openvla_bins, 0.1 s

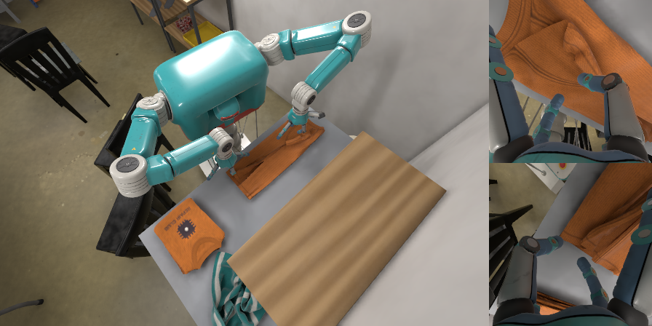R -66 19 975, 6 44 90, 55 74 -40, 30, tips 0 -22 123, 97 0 108, 0 22 123, -95 0 110. L 225 -153 1025, 6 43 90, 56 74 -38, 30, tips 0 21 123, 96 0 108, 0 -21 123, -96 0 108. Base. Camera 949, -7 -42 -90

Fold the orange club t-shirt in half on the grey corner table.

128 128 128 128 128 128 61 128 128 128 128 128 128 128 128 128 128 128 128 128 128 128 128 128 128 59 128 128 128 128 128 128 128 128 128 128 128 128 128 129 123
